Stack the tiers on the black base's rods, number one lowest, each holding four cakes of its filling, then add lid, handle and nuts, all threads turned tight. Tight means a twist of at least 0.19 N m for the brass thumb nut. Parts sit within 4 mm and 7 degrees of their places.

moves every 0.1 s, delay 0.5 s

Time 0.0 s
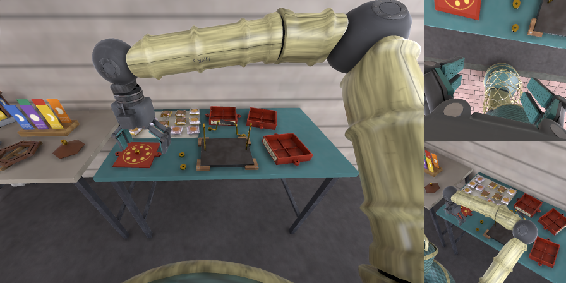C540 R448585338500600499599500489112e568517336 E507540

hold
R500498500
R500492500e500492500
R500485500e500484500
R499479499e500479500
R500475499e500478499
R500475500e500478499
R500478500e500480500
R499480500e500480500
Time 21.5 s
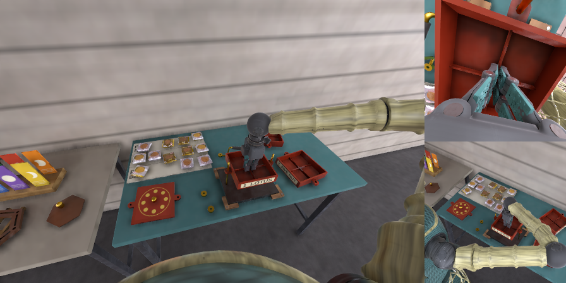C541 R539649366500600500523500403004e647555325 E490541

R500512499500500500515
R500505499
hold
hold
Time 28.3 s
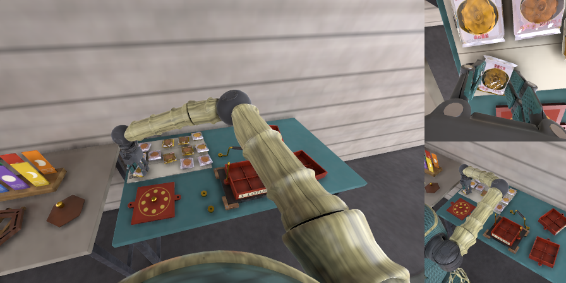C541 R402671380500600500599500484053e516572366 E490541

R500501500500500500496
R500501500500500500509
R501500500500500500490
R501497500500500500509
R500490500
R506482501
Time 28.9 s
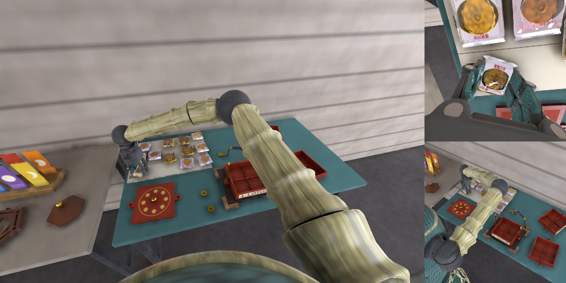C541 R402671380500600500599500484051e516572366 E490541

R519474503500499500500
R534473504500497500500
R545478505500496500500
R551484506499495500500
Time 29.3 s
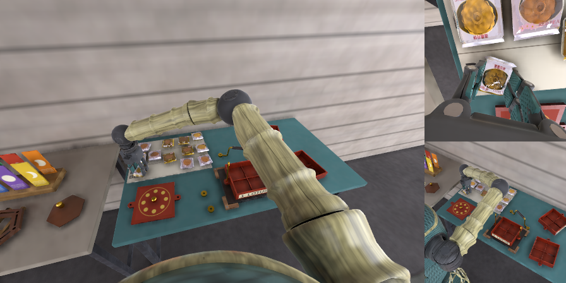C541 R403670379500600500599500484052e516572366 E490541

R553488505499495500500
R554490504499495500500
R555491502499495499500
R555491502500495499500e554493497
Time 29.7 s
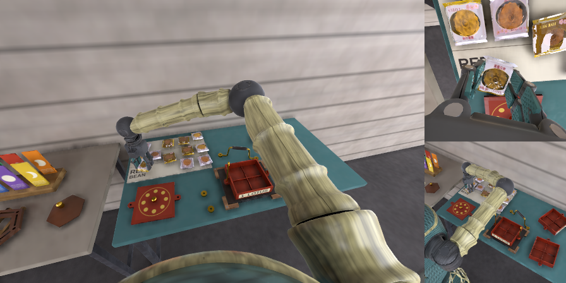C541 R413660381500600501599500487051e525565367 E490541

R555492501500495499500
R555494500499495499500
R555494499499495499500
R555494497500494500500
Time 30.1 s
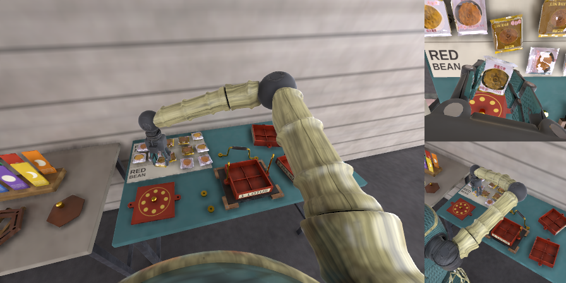C541 R436655383499600500600501494051e548559369 E490541

R555495496500494500500
R555496496499495499500
R555497495499495499500e551501481
R554497493500495499500e551504479
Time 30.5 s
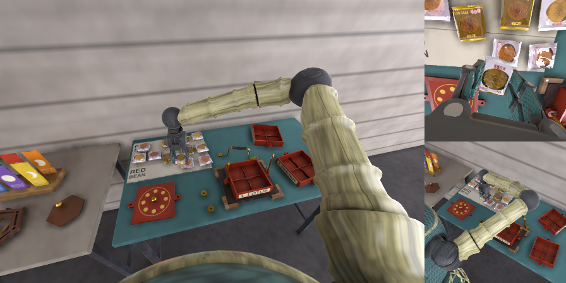C541 R460651384500600500600500502051e571556367 E490541

R555498492500495499500
R554499492499495499500
R554501491499495499500
R552503490500495500500
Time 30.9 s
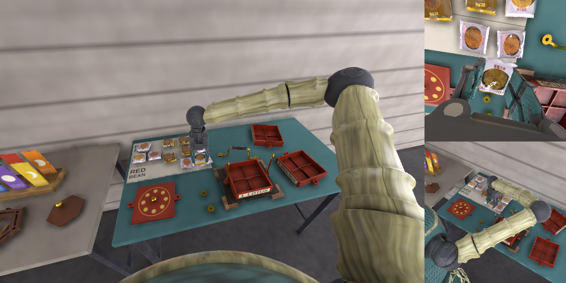C541 R485649382499600500599500510051e595554360 E490541

R549507489500496500500
R539510491499497499500
R521513495
R507512498500500499500
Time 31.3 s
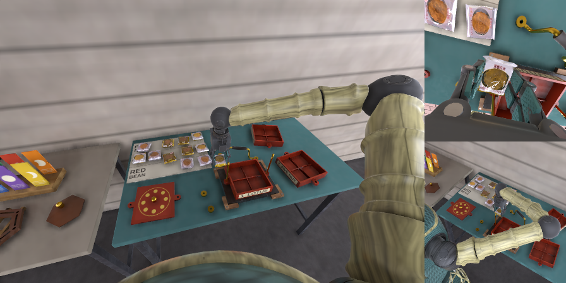C541 R509649379500600500598500518051e618555350 E490541

hold
R500500500
hold
hold
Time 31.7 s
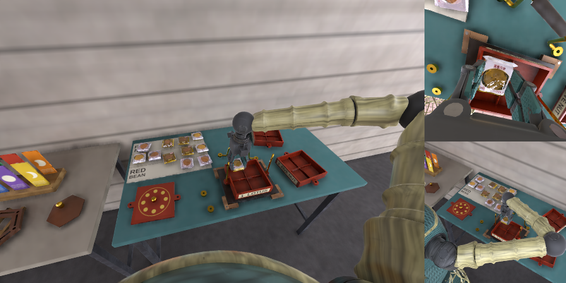C541 R528652375499600500597501523051e636558337 E490541

hold
hold
R499499499e501504500
hold
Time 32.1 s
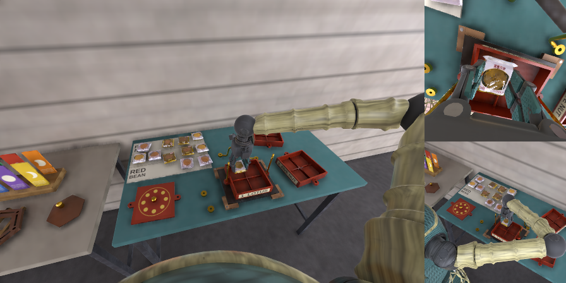C541 R529655375500600500597500523051e637560336 E490541

R499500500
hold
hold
hold
hold
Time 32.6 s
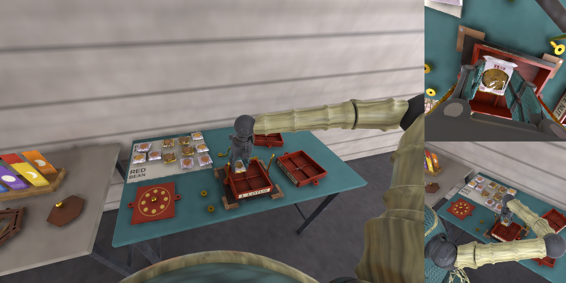C541 R529655375500600500597500523051e637560336 E490541

hold
R499504499
R498510499
R499517499
R500521500
R499518500
R499513500500501500509
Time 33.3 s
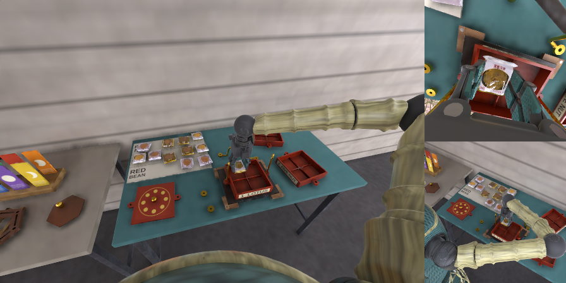C541 R529655375500600500597500523051e637561336 E490541

R500507499
hold
hold
R499499500500500501500
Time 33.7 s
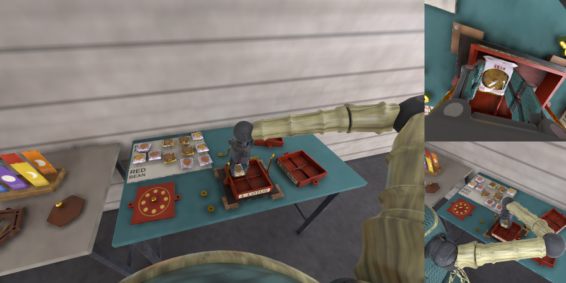C541 R528663375500600500597500523051e636563338 E490541

R500497500498499508500
R501494500497499515505
R502492500496500517500
R501491500496501517500
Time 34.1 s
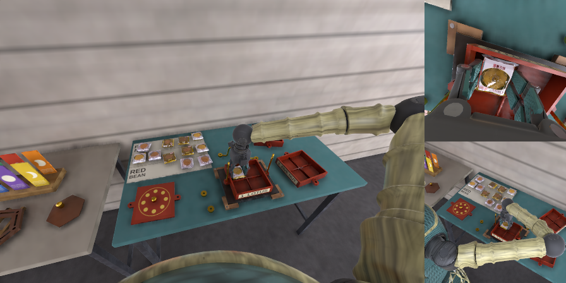C541 R528665374500600500597500522061e635565339 E490541

R495495499498500511500
R492498498499500504500
R492500498
hold
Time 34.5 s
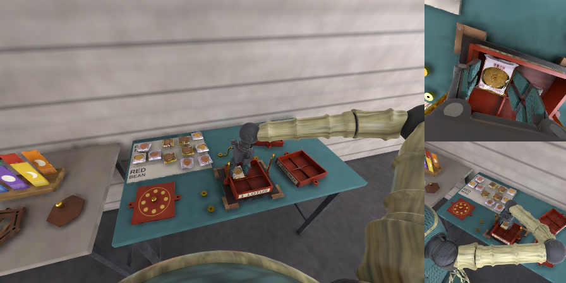C541 R529664375486599497596515523065e641567334 E490541

hold
hold
hold
hold
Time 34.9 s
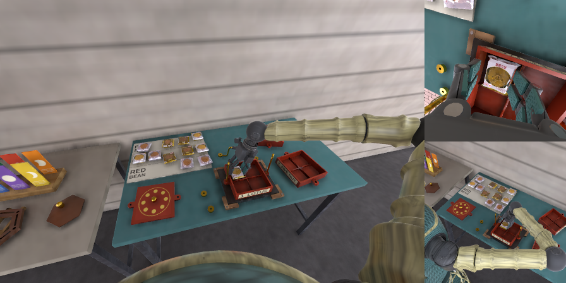C541 R527662374473596494594528522065e647570329 E490541

R500499500
hold
hold
hold
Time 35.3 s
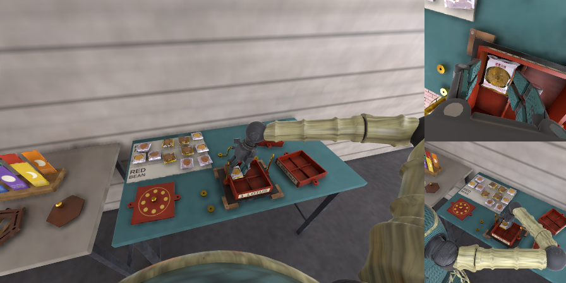C541 R526662374473596494594528522065e646570329 E490541

hold
R499494500
R498487501500500499500
R493478507501500496500e491491508
R487474515502499492500
R477480525503499489500
